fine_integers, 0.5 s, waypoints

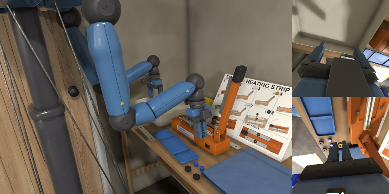R 403 -307 887, -1 -18 -98, 100 -6 0, 15. L 478 134 913, 0 0 -100, 0 -100 0, 94. Base. Camera -166 -844 1347, 48 81 -34, 84 -53 -8
40310,-30689,88748,21922,20620,-2022,1494,47794,13395,91297,-31411,2,4,9400,0,0,0

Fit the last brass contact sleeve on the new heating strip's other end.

48311,-28145,90145,21971,20659,-1969,958,47820,13384,91288,-31415,2,4,9400,-6,0,-2
